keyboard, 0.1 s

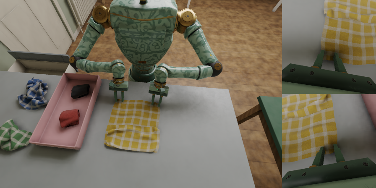R -145 747 403, -4 84 -55, -100 0 7, 30. L 87 747 375, -12 84 -52, -97 0 23, 31. Base. Camera 764, -1 86 51, 100 1 0

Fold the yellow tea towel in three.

R> d1 x3 L> a1 x2
